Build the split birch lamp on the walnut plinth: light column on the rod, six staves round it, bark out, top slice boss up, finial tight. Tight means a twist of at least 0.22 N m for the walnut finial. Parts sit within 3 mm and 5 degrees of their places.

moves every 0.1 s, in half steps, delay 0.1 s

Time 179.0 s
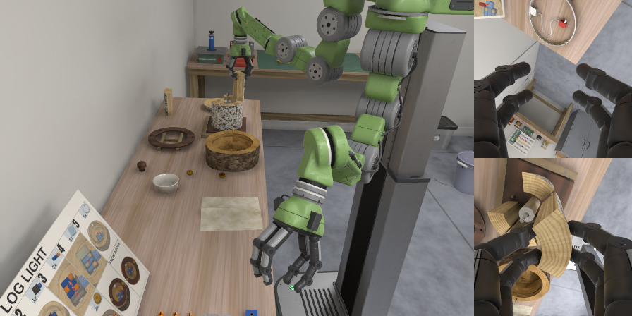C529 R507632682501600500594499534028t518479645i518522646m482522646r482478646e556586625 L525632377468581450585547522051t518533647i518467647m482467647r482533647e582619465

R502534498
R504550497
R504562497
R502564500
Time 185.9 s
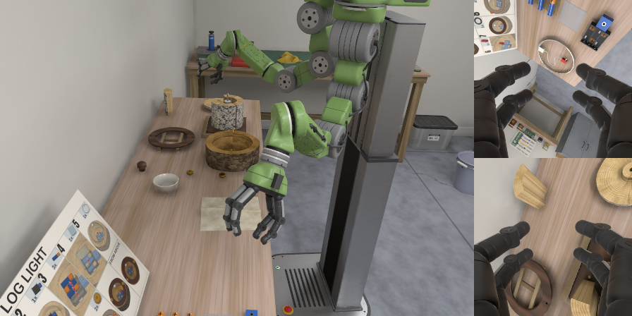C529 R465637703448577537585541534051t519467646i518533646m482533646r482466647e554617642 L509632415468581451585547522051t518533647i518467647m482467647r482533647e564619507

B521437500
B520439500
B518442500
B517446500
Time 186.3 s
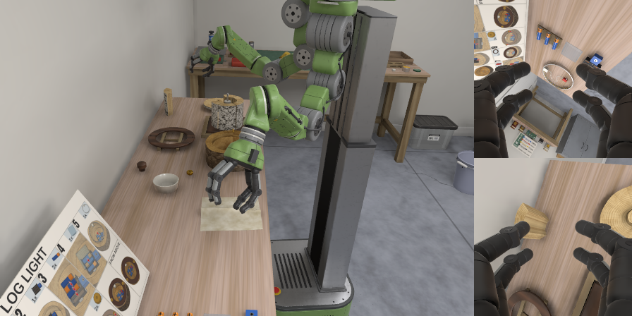C529 R453637729448577537585541534051t519467646i518533646m482533646r482466647e543617667 L498632442468581450585547522051t518533647i518467647m482467647r482533647e553619532

B516451500
B514458500
B511465500
B508474500
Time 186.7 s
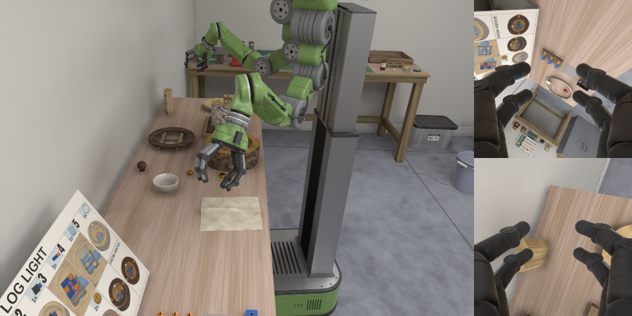C529 R446637747448577537585541534051t519467646i518533646m482533646r482466647e537617682 L491632460468581450585547522051t518533647i518467647m482467647r482533647e547619547

B506482500
B503491500
hold
hold
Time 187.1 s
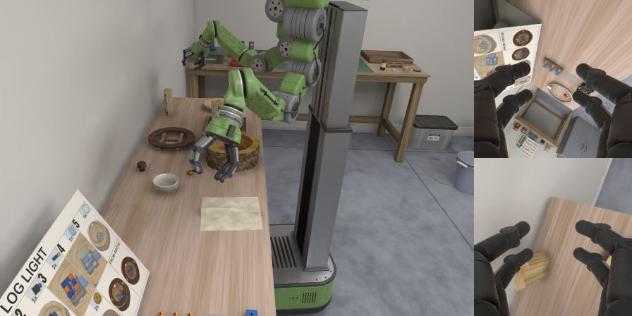C529 R442637755448577537585541534051t519467646i518533646m482533646r482466647e534617690 L487632468468581450585547522051t518533647i518467647m482467647r482533647e544619555

hold
hold
hold
R498502502500500502500
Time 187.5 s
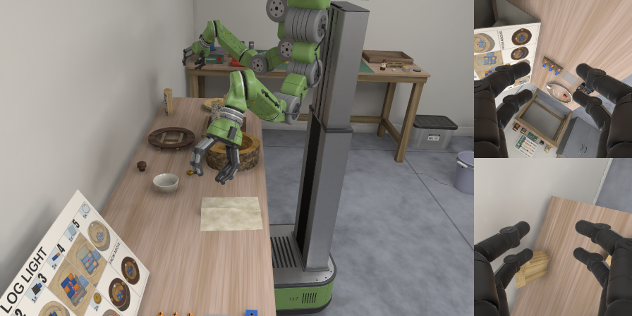C529 R443637754448577537585541534051t519467646i518533646m482533646r482466647e534617690 L488632467468581451585547522051t518533647i518467647m482467647r482533647e544619555

R497500496501500506500
R492498487497500505500
R487498480492500501500
R480498473487500496500
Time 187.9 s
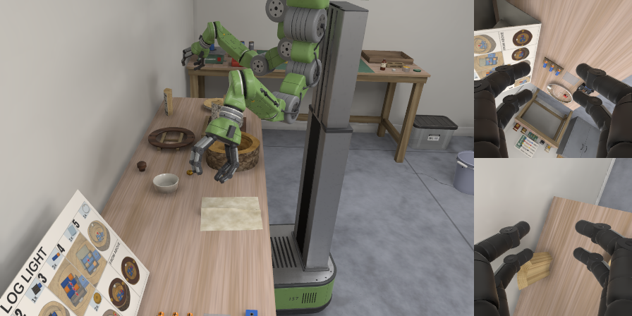C529 R441637753446576536584543533051t519467646i518533646m482533646r482466647e534617690 L487632467468581450585547522051t518533647i518467647m482467647r482533647e544619555

R475498467482502488500
R470498462477502481500
R468498458474502473500
R469496456473502469500
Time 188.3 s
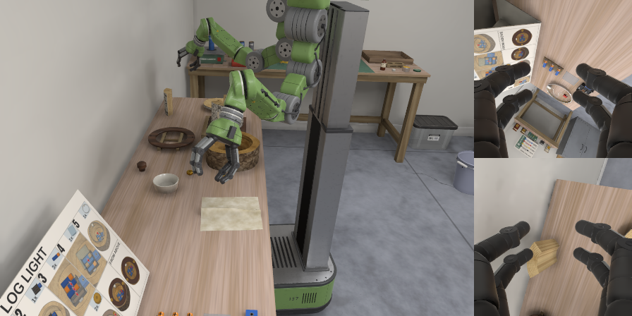C529 R435637744455586525588538527051t519467646i518533646m482533646r482466647e523611694 L487632467468581450585547522051t518533647i518467647m482467647r482533647e544619555

R471496456473504467500
R473496453477504467500
R475498453479504467500
R476508459483504468500
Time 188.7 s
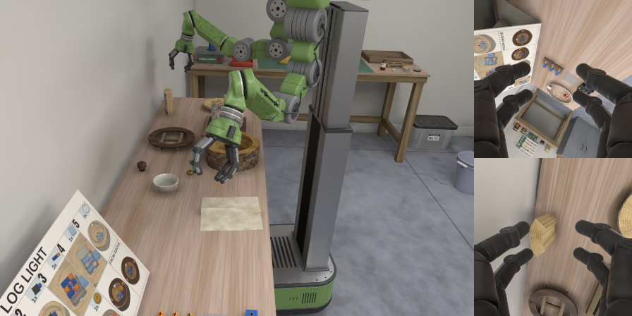C529 R429637734478597510596520519051t519467646i518533646m482533646r482466647e508599698 L487632467468581450585547522051t518533647i518467647m482467647r482533647e544619555

R475520465486504472500
R470540472489502477500
R463556481494502485500
R460562488
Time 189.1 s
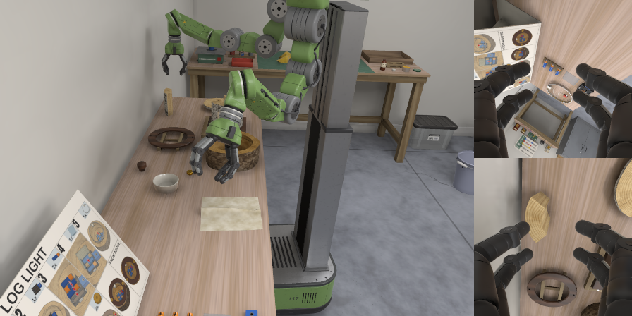C529 R423644727499600500599501515051t519467646i518533646m482533646r482466647e494592699 L487632467468581450585547522051t518533647i518467647m482467647r482533647e544619555

R461558494500500500500
R471544496
R484526498
R494512501
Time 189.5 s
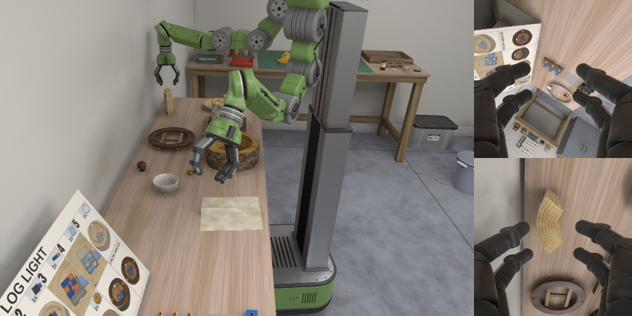C529 R416655725501600500599499515051t519467646i518533646m482533646r482466647e488593700 L487632467468581450585547522051t518533647i518467647m482467647r482533647e544619555

hold
hold
hold
R504508499t500502500i500498500m500498500r500502500
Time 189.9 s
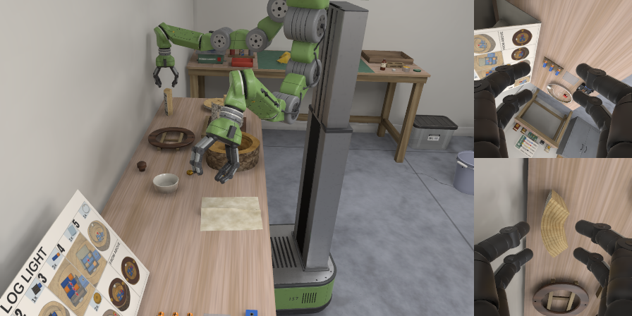C529 R415656725500600500599500515051t519467646i518533646m482533646r482466647e488593700 L488632467468581450585547522051t518533647i518467647m482467647r482533647e544619555

R504518497t500505500i500493499m500493499r500508499
R504528497t500501500i500499500m500499500r500502500
R504532497
R504534497
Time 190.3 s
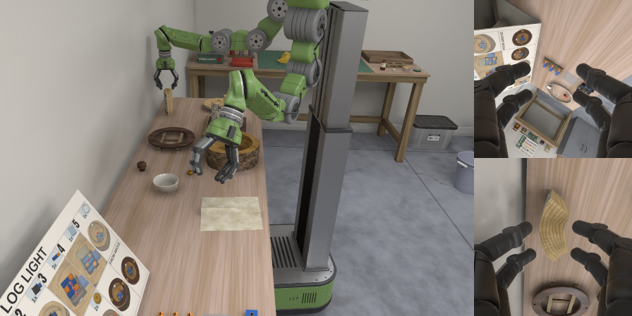C529 R415661725500600500599500515045t519469646i518530646m482530646r482470646e488596700 L487632467468581450585547522051t518533647i518467647m482467647r482533647e544619555

R504532499
R504526499
R502518500
R502508500
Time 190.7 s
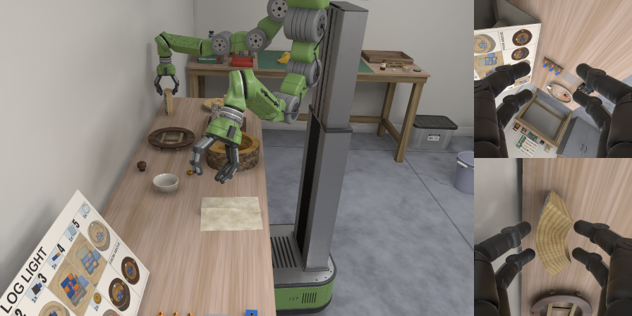C529 R416667724500600500599500515048t519468646i518532646m482532646r482469647e488598700 L487632467468581450585547522051t518533647i518467647m482467647r482533647e544619555

hold
hold
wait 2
R504498499
hold
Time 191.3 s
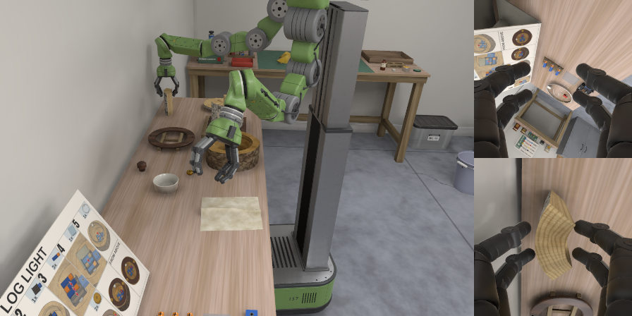C529 R415668724500600500599500515048t519468646i518532646m482532646r482469647e488598699 L487632467468581450585547522051t518533647i518467647m482467647r482533647e544619555

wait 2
Rt500505500i500495500m500495500r500506500
Rt500511500i500489500m500489500r500511500
Rt500508500i500492500m500492500r500507500
Rt500508498i500488497m500488497r500512497
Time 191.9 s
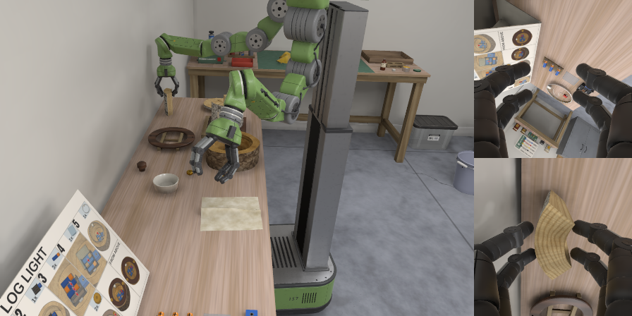C529 R416668724500600500599500515038t519473646i518527646m482527646r482474647e489598699 L487632467468581450585547522051t518533647i518467647m482467647r482533647e544619555

Rt500518493i500474489m500473489r500527488
Rt500528487i500460479m500459479r500540478
R502492502t500529486i500460478m500459478r500541477
R502482502
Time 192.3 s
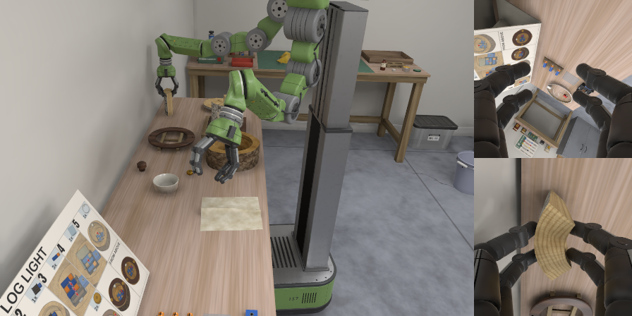C529 R416668724500600500599500515029t519478646i518522645m482523646r482478646e489598699 L487632467468581450585547522051t518533647i518467647m482467647r482533647e544619555

R502466500
R504450499
R504426499t499527487
R506406501
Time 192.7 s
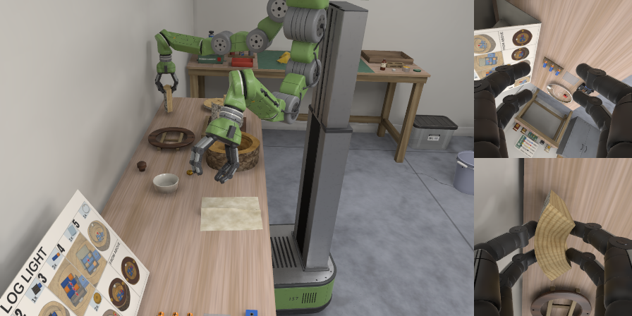C529 R416660724500600500599500515029t519478645i518522645m482523646r482478646e489595699 L487632467468581450585547522051t518533647i518467647m482467647r482533647e544619555

R512394500
R525392503
R536400501500500500500
R546418497500502502500
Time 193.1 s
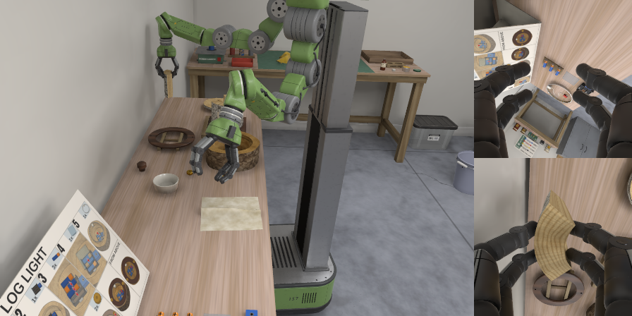C529 R419638725499600500599501515029t519478645i518522645m482523646r482478646e493588699 L487632467468581450585547522051t518533647i518467647m482467647r482533647e544619555

R549440487501504506500
R540460472501508510500
R532478453501514510500
R523490436501518506500
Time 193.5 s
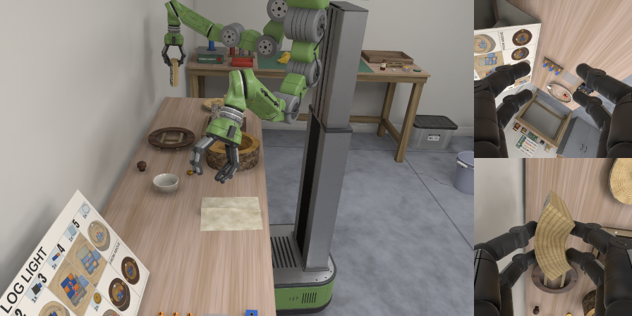C529 R427627721492600502599508510029t519478645i518522645m482523646r482478646e503590694 L488632467468581450585547522051t518533647i518467647m482467647r482533647e544619555

R522498426499522508500
R523500424498524514500
R527500434499522520500e556540466
R525500446499516524500
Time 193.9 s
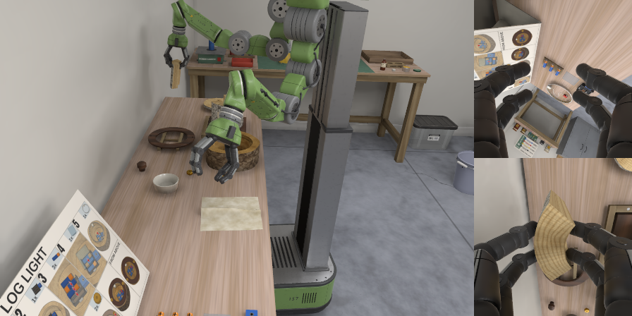C529 R432627705483598504598517494029t519478645i518522645m482523646r482478646e513597686 L487632467468581450585547522051t518533647i518467647m482467647r482533647e544619555

R521498463499512522500
R513498478498508514500
R507500489497504508500
hold
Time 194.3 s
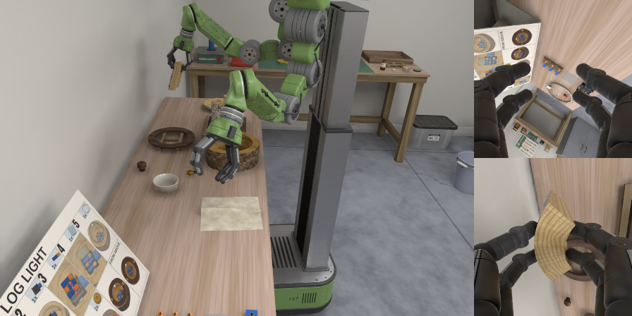C529 R435626698470595506594531486029t519478645i518522645m482523646r482478646e521604683 L488632467468581450585547522051t518533647i518467647m482467647r482533647e544619555

hold
hold
hold
hold
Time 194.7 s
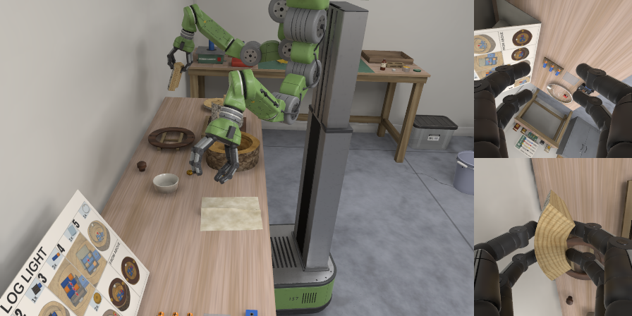C529 R434627698469595505594531486029t519478645i518522645m482523646r482478646e521604683 L487632467468581450585547522051t518533647i518467647m482467647r482533647e544619555

R504498501
R504498501
hold
hold
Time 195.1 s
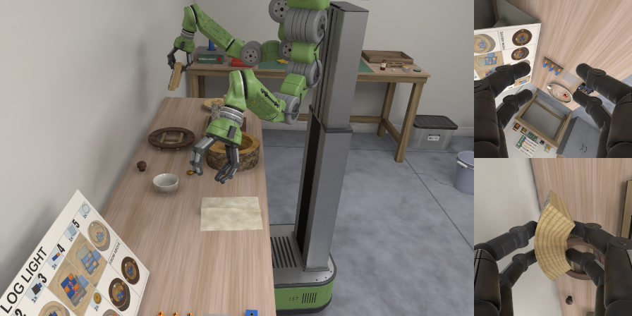C529 R435627698469595505594531486029t519478645i518522645m482523646r482478646e521604683 L487632467468581450585547522051t518533647i518467647m482467647r482533647e544619555

R502498502 B499500500
B492499500
B480498500
B466496500
B454495500
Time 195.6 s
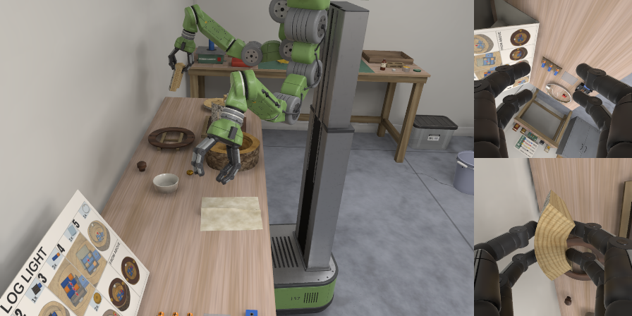C529 R438628698470595505594531486029t519478645i518522645m482523646r482478646e529604685 L491633468469581451586547522051t518533647i518467647m482467647r482533647e552619557

B445494501
B440493501
B440493500
B444494500
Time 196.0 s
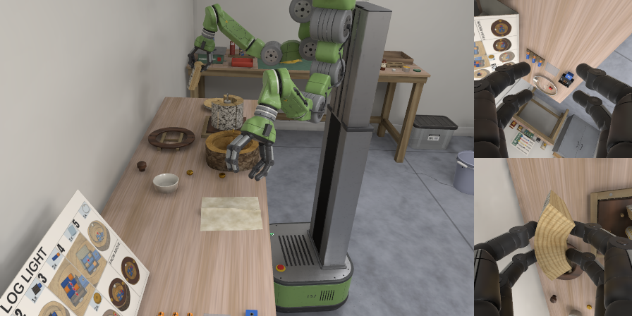C529 R465626704469595505594532486029t519478645i518522645m482523646r482478646e553604690 L518632473468581450585548522051t518533647i518467647m482467647r482533647e576619562

B452495500
B462495500
R494502499 B475497500
B489499500
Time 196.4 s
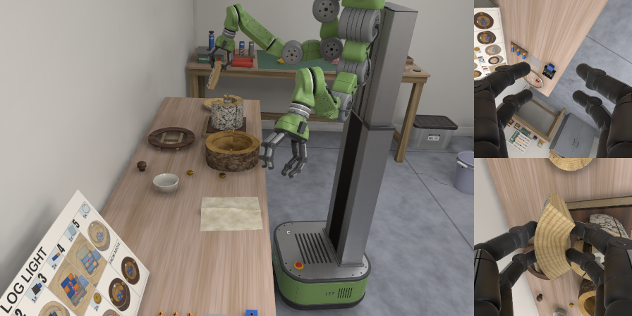C529 R484626708469595505594532486029t519478645i518522645m482523646r482478646e570604693 L537632477468581450585548522051t518533647i518467647m482467647r482533647e593619565

hold
hold
hold
hold
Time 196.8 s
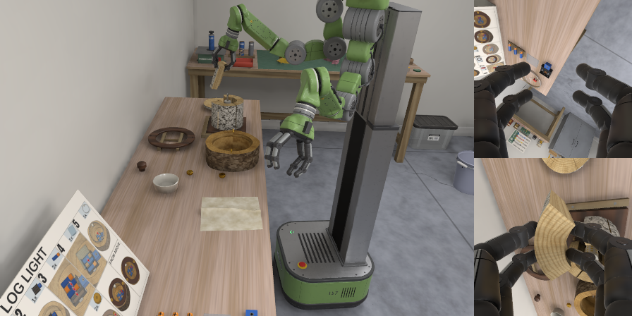C529 R484627708469595505594531486029t519478645i518522645m482523646r482478646e570604693 L536632477468581450585547522051t518533647i518467647m482467647r482533647e593619565

hold
hold
hold
hold
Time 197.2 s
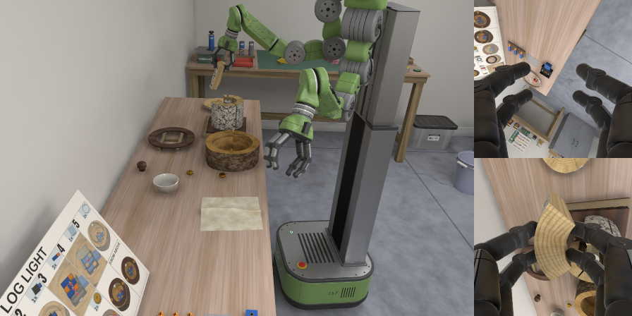C529 R485626708469595505594532486029t519478645i518522645m482523646r482478646e570604693 L538632477468581450585547522051t518533647i518467647m482467647r482533647e593619565

hold
R497498492497504496500
R498498484495508493500
R498496470492514487500
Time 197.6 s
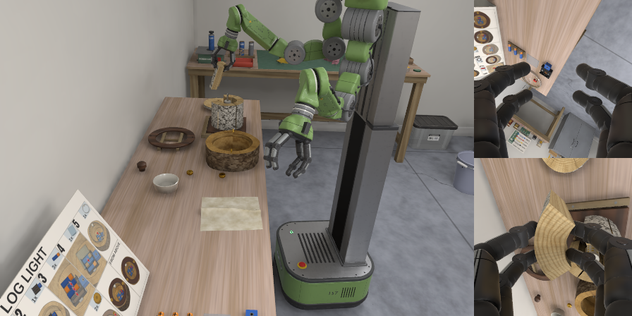C529 R484627707471596504594529484029t519478645i518522645m482523646r482478646e569603693 L537632477468581450585547522051t518533647i518467647m482467647r482533647e593619565

R494496456491520481500
R490496441490528475500
R488498431490532471500
R491496435492530475500e457448480 Le500502500
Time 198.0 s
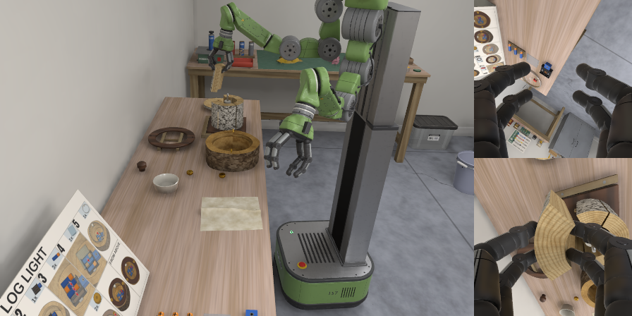C529 R482627696487599502593513466029t519478645i518522645m482523646r482478646e559595690 L537632477468581450585547522051t518533647i518467647m482467647r482533647e593619565

R496496446495524482500e469458480 Le500502502
R501496462499518490500i501461479m501460478r501540478e482476486 Le500502500
R505498477499510496500e489490492 Le498504498
R505496491500504498500
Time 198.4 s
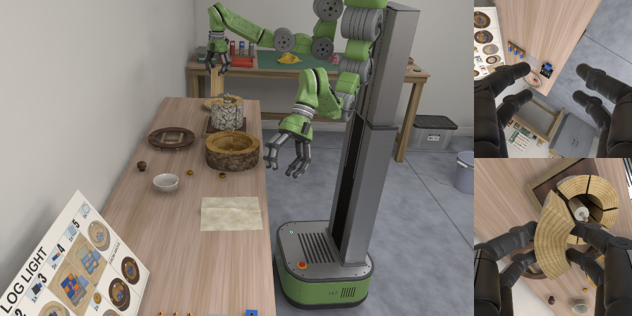C529 R481627685500600501587501451029t519478645i518522645m482523646r482478646e555589687 L537632477468581450585547522051t518533647i518467647m482467647r482533647e593619565

hold
R501498504498500500500
hold
hold
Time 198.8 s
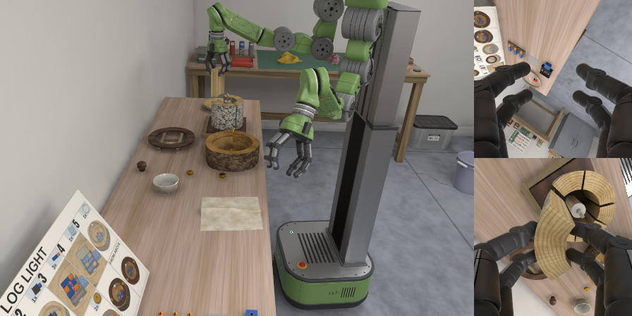C529 R481627684500600500586500450029t519478645i518522645m482523646r482478646e554589687 L537632477468581450585547522051t518533647i518467647m482467647r482533647e593619565

hold
L504498501
R504504501
R506514501
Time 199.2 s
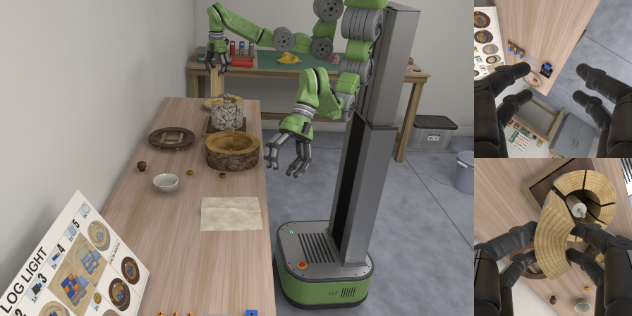C529 R481627684500600500587500450029t519478645i518522645m482523646r482478646e554589687 L537632477468581450585547522051t518533647i518467647m482467647r482533647e593619565

R506522501e506510499 Le498502500
R504524501e504510499
R504526501i501460479m501460478r501540479e502514498 Le498496500
R502530502i501460479m501460478r501540479e504520499
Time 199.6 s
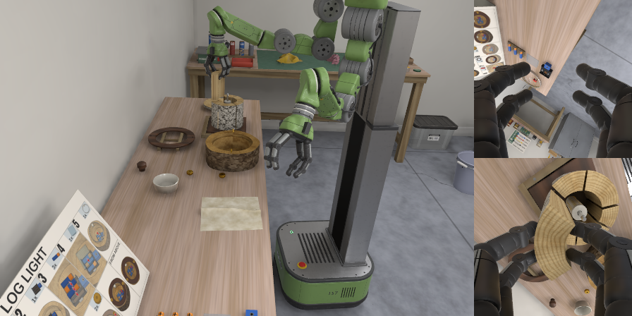C529 R482632684500600500587500450029t519478645i518522645m482523646r482478646e556592687 L537632477468581450585547522051t518533647i518467647m482467647r482533647e593620565

R502542502i501461479m501460478r501540479
R504558501i501461479m501460478r501540479
R502564502i501461479m501460478r501540479
R502564502i501460479m501460478r501540479
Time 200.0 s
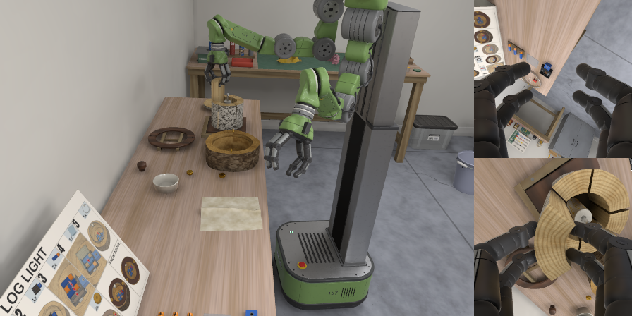C529 R482643684501600500587499450029t519478645i518522645m482523646r482478646e557599687 L537632477468581450585547522051t518533647i518467647m482467647r482533647e593620565

R502554502i501460479m501460478r501540479
R502540502i501461479m501460478r501540479
R502526502i501461479m501460478r501540479
R504516501t499527487i501461479m501460478r501540479
